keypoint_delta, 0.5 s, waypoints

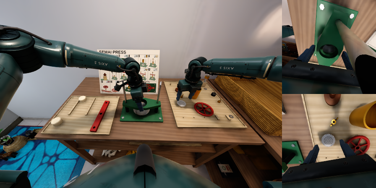R 261 396 408, 1 100 0, 99 -1 16, 69. L 2 373 349, 20 98 0, 1 0 100, 88. Base. Head 2 42. Camera 465, 0 67 74, 100 0 0

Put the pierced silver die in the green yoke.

R497542500501499498501500498 L499410499
